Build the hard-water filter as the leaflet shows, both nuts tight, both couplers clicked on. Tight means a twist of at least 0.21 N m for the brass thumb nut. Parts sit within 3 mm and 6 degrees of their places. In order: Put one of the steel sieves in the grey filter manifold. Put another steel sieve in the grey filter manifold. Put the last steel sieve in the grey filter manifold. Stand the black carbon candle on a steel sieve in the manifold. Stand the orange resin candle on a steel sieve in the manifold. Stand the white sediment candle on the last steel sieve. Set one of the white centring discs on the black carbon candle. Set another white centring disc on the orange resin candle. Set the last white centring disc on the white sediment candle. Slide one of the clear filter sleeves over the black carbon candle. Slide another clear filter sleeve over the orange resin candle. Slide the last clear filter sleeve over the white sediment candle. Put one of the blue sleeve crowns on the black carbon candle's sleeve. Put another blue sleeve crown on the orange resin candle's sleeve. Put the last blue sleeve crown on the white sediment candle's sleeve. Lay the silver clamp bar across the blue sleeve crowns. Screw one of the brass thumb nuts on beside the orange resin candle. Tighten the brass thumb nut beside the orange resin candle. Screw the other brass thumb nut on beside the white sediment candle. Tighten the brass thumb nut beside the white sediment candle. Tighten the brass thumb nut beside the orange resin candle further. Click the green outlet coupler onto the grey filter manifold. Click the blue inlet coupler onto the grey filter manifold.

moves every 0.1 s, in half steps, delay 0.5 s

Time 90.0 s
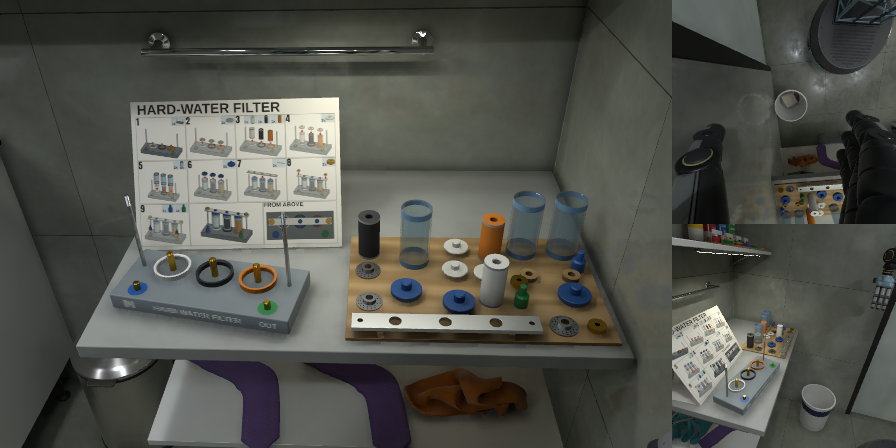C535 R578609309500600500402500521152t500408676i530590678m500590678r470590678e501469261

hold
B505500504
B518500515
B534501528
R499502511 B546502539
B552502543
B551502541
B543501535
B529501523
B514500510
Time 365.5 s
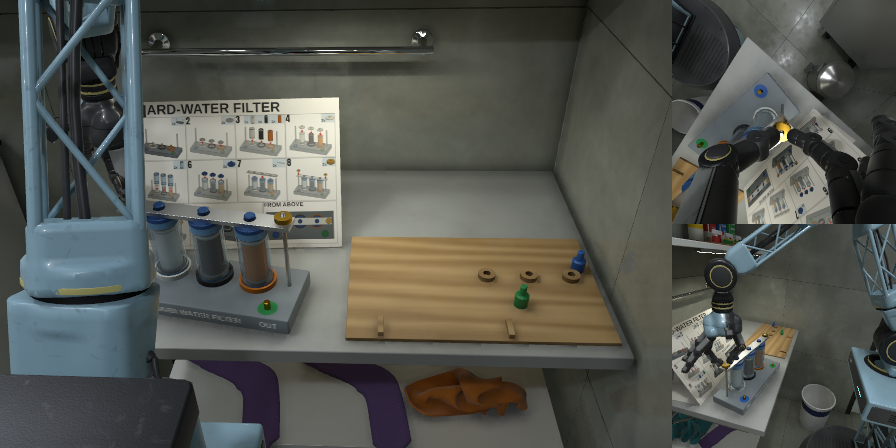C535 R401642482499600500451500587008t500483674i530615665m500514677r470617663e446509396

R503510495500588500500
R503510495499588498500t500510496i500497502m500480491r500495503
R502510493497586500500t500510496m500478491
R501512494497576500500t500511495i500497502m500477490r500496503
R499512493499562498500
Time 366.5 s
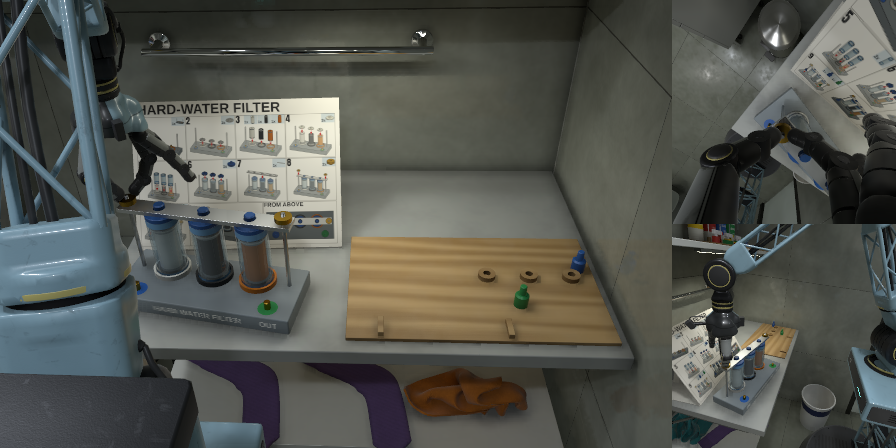C535 R402642482499600501585501553007t500484674i530607670m500515677r470608670e433507391

R497514490497530500500t500516493i500497502m500470485
R497514490497526500500t500517492m500469484r500497501
R495514488496522501500i500497502m500468483r500498501
R495514488496516501500t500518491m500467482r500498501
R494514487498512501500t500519491i500497501m500466482r500497502
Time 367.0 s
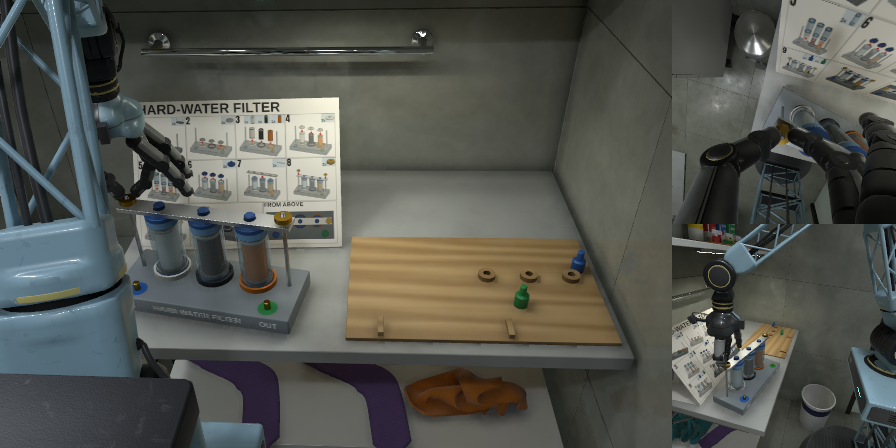C535 R402642482500600502599500517007t500484674i530604672m500515677r470604672e431507390

R496514485498508501500m500465481
R494514487496506501500t500520490i500498501m500464480r500497501
R494514487
Rt500521490i500498501m500463479r500498501
hold
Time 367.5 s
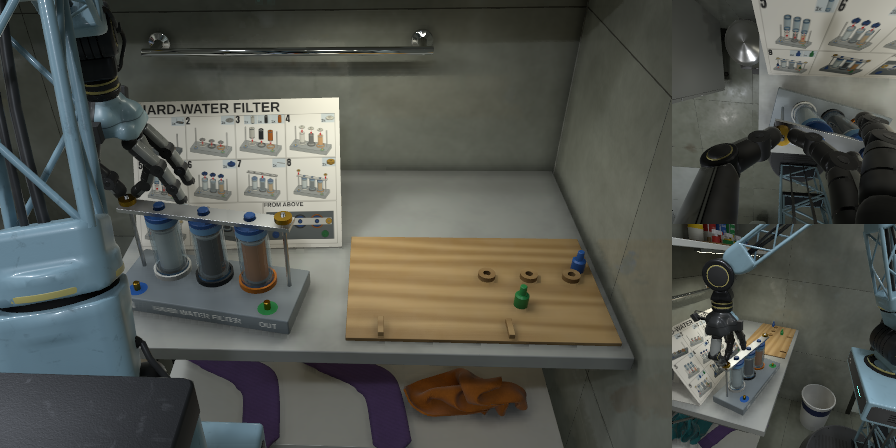C535 R403642483500600501600500497007t500484674i530600674m500515677r470600673e429507390

hold
R494512487497520500500
R494512487497538500500
R494512487496542501500
R494512489497538503500
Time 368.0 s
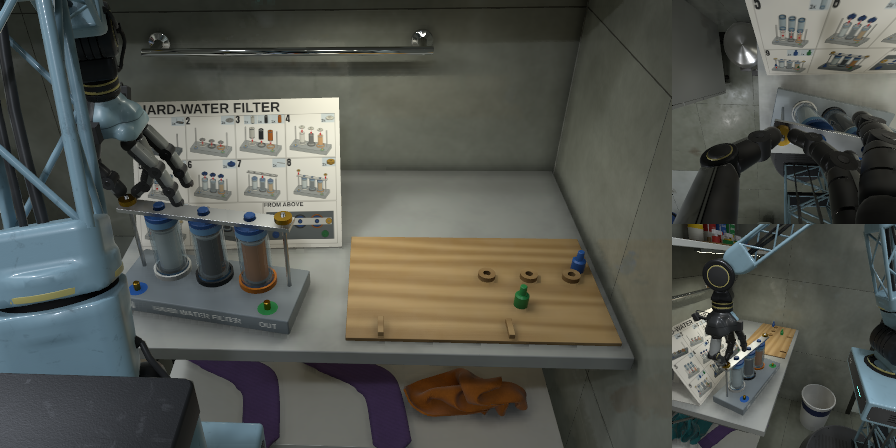C535 R403642483500600501600500493007t500485674i530597675m500515677r470596675e429507390

R492512491497534503500
R491512489498530501500
R491512492498526501500
R491512492498522501500
R492512494497516503500
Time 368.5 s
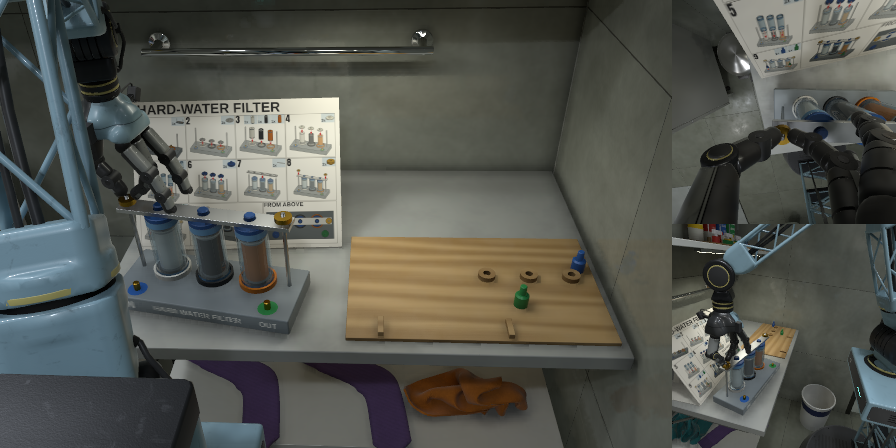C535 R403642482500600501596500471007t500485674i530596676m500515677r470596676e427507390

R492512494497512503500
R491512495498510501500
hold
R491512495498506501500
hold
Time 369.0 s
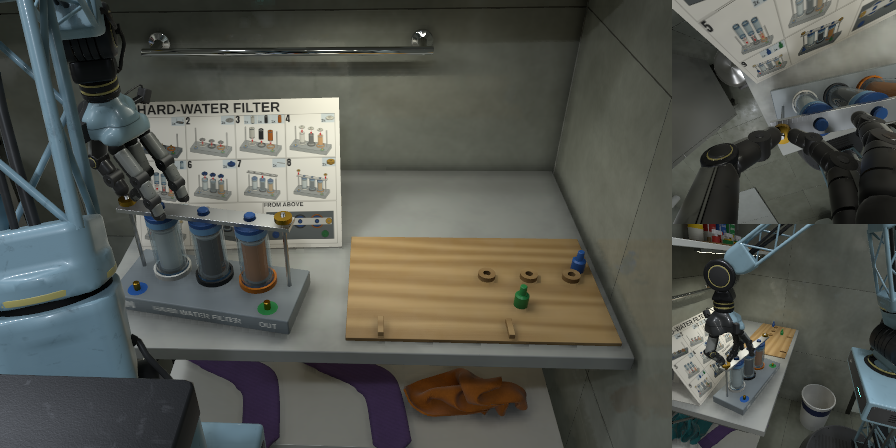C535 R403642482500600501588500452007t500484674i530596676m500515677r470596676e425507389

hold
R491508495t500518491i500502499m500466482r500502499
R491502495t500508496i500513493m500481491r500513493
R491498495t500496501i500521488m500500499r500521487
R491490495t500492502i500518489m500507501r500524484
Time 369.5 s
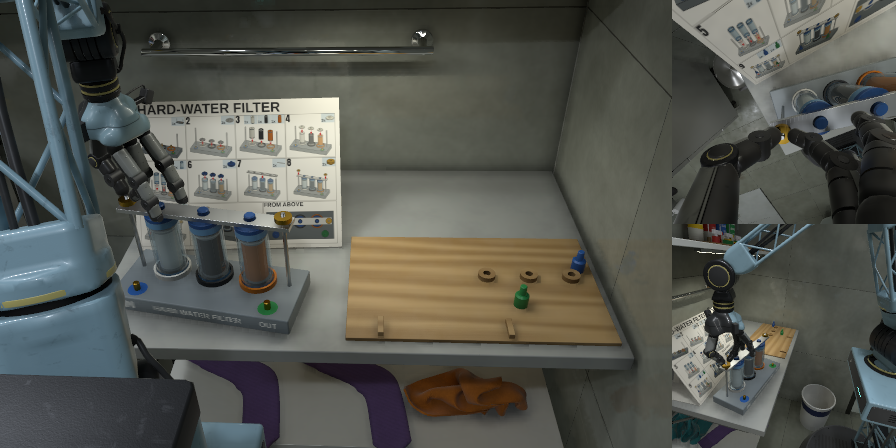C535 R403642482500600501586500448007t500484674i530596676m500515677r470596676e425507389

R492470494t500490502i500516489m500508501r500518487
R505454496500496500500t500493501i500511491m500507501
R538460492500472500500m500503501
R568474486498446501500t500499500
R587490483498430501500m500499500
R586500482500428500500
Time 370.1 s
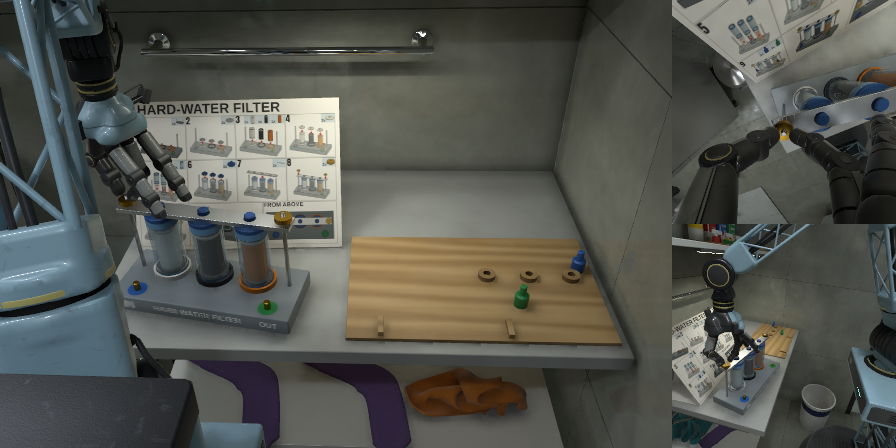C535 R402641481500600500585500448015t500480675i530615665m500519677r470618662e425507388

R584508480500428500500
R583508481500430500500
R586508482500430500500
R583508481500430500500
R582508480499432498500
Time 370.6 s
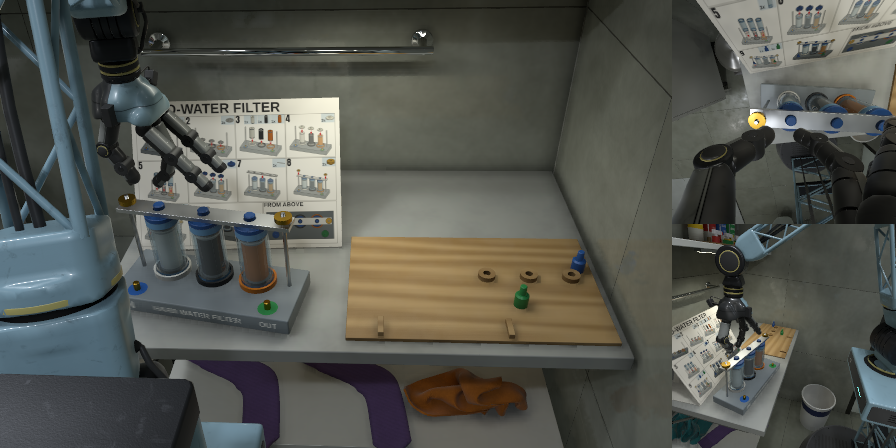C535 R416634478499600500599501484024t500475676i530625657m500523678r470625657e432503382

R583506481499432498500
R583506481500430500500
R583506481500430500500
R584506480500432500500
R583508481500432500500
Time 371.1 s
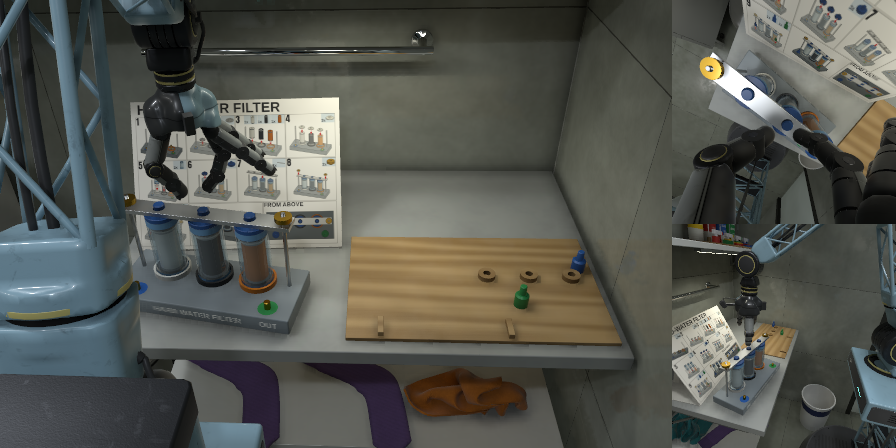C535 R437636473499600500588501547023t500475676i530625657m500522678r470625657e442501378

R583508481500430500500
R570508484500442497500
R550506488500460497500
R526504494500476500500
hold
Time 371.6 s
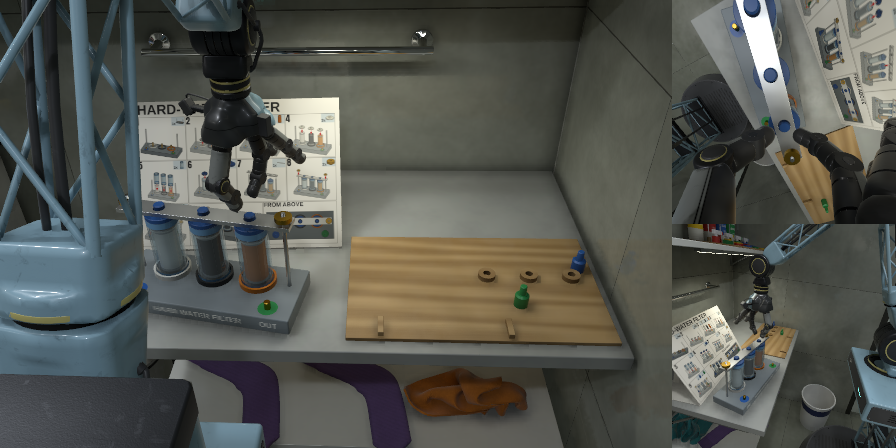C535 R459637468499600500544501590023t500475676i530625657m500522678r470625657e451500375

R503502500
hold
hold
hold
R500506497499500498500
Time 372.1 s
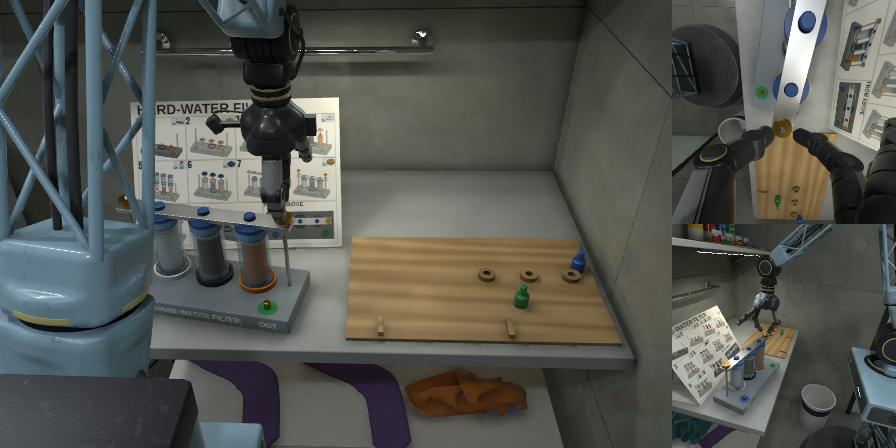C535 R472639465499600500506500600023t500475676i530625657m500522678r470625657e456500374

R500514497
R502518499500500497500
R502514499
hold
R500502500
hold
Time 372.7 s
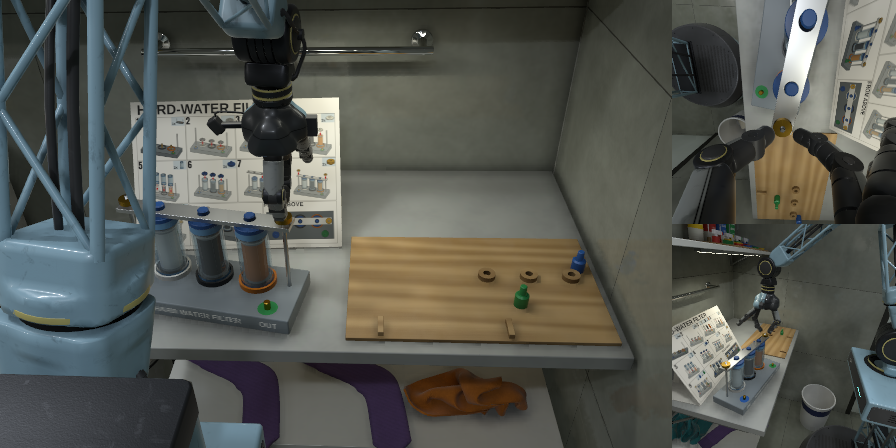C535 R472639465499600500506500600023t500475676i530625657m500522678r470625657e457500375

R500500500
Rt500501500m500498500
R500500500500502500500t500504500m500495500
R500500500500504500500m500495500
R500500500500504500500t500504500m500500499
